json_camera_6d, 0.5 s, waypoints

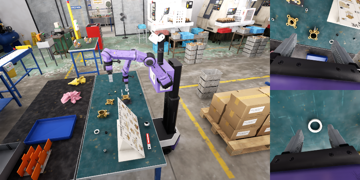R -102 -44 1748, 6 83 55, 14 54 -83, 66. L -206 -106 1225, 6 83 55, 17 54 -83, 94. Base. Camera 982, -6 -83 -55
{"right": {"position": [-0.102, -0.044, 1.748], "rotation": [0.988, -0.130, 0.084, 0.141, 0.543, -0.828], "gripper": 0.066}, "left": {"position": [-0.206, -0.106, 1.225], "rotation": [0.984, -0.143, 0.110, 0.171, 0.538, -0.825], "gripper": 0.094}, "base": [0.000, 0.000, 0.000]}

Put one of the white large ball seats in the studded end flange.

{"right": {"position": [-0.101, -0.013, 1.769], "rotation": [0.988, -0.127, 0.085, 0.141, 0.543, -0.828], "gripper": 0.066}, "left": {"position": [-0.206, -0.106, 1.225], "rotation": [0.984, -0.143, 0.110, 0.171, 0.538, -0.825], "gripper": 0.094}, "base": [0.000, 0.000, 0.000]}
